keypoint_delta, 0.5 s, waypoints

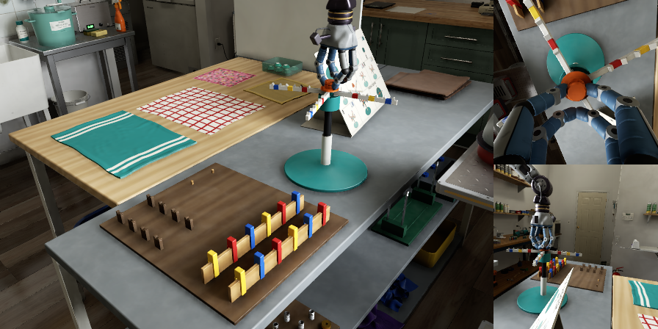R 220 371 1092, -1 100 0, -59 0 81, 19, tips 19 -16 146, 18 19 146, -18 5 142, -18 -5 141. Base. Camera 1499, -2 49 87, 100 4 0

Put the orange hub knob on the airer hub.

R498501480468500513537500492t499532482i499452467m500469478r500531478 B500500500
